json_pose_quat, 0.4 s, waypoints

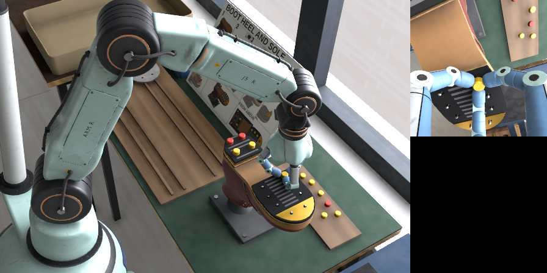R 416 -167 1024, 0 0 -100, 64 -77 0, 13, tips 0 -15 131, 13 7 132, -12 7 132. Base. Camera -129 -738 1947, 35 60 -72, 86 -50 1
{"arm": {"position": [0.416, -0.167, 1.024], "rotation": [0.000, -0.940, -0.340, 0.000], "gripper": 0.013, "thumb": [0.000, -0.015, 0.131], "index": [0.013, 0.007, 0.132], "middle": [-0.012, 0.007, 0.132]}, "base": [0.000, 0.000, 0.000]}

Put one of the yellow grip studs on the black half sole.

{"arm": {"position": [0.416, -0.166, 1.024], "gripper": 0.022, "thumb": [0.000, -0.020, 0.131], "index": [0.017, 0.010, 0.132], "middle": [-0.017, 0.010, 0.131]}}
